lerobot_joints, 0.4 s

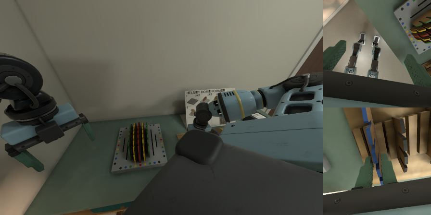R joints 64 108 -78 129 82 -61 63, 234 -495 117, 0 0 -100, -62 -78 0, 16. L joints 115 6 -78 86 -81 104 -98, 431 -31 358, 0 0 -100, 0 -100 0, 110. Torso joints 484. Base. Head -49 34. Camera 115 -66 624, 54 -62 -56, -75 -66 0
{"right_j1.pos": 64.4, "right_j2.pos": 107.9, "right_j3.pos": -78.5, "right_j4.pos": 128.7, "right_j5.pos": 81.6, "right_j6.pos": -61.0, "right_j7.pos": 62.5, "right_grip.pos": 15, "left_j1.pos": 115.3, "left_j2.pos": 6.2, "left_j3.pos": -77.7, "left_j4.pos": 86.0, "left_j5.pos": -81.0, "left_j6.pos": 103.8, "left_j7.pos": -98.0, "left_grip.pos": 100, "t1.pos": 483.5, "forward.pos": 0.0, "left.pos": 0.0, "turn_left.pos": 0.0, "pan.pos": -48.7, "tilt.pos": 34.4}

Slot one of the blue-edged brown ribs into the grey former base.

{"right_j1.pos": 64.4, "right_j2.pos": 107.9, "right_j3.pos": -78.4, "right_j4.pos": 128.7, "right_j5.pos": 81.6, "right_j6.pos": -61.0, "right_j7.pos": 62.5, "right_grip.pos": 0, "left_j1.pos": 115.3, "left_j2.pos": 6.2, "left_j3.pos": -77.7, "left_j4.pos": 86.0, "left_j5.pos": -81.0, "left_j6.pos": 103.8, "left_j7.pos": -98.0, "left_grip.pos": 100, "t1.pos": 483.5, "forward.pos": -0.2, "left.pos": 0.0, "turn_left.pos": 0.0, "pan.pos": -48.7, "tilt.pos": 34.4}
